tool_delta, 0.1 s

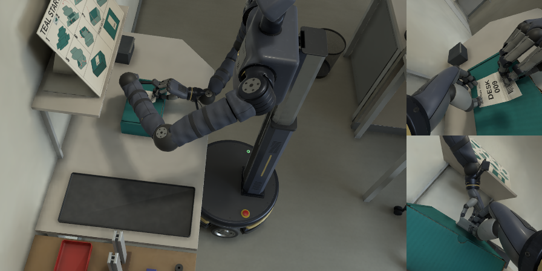R -62 1421 1120, -87 49 3, -49 -87 2, 0, tips 16 40 124, 21 52 126, 4 52 124, -12 49 121, -27 50 109. L -154 1424 1131, -1 100 0, 8 0 -100, 30, tips 15 -24 124, 21 -70 125, 4 -70 125, -13 -70 121, -28 -72 109. Base. Camera 1531, 8 83 55, 99 -10 0

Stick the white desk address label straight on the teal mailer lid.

R500500500t501506498i500496498m500498499r499499500l500500500 L500500512500500500501t500500500m500501500r500499500l500500500 B500500500
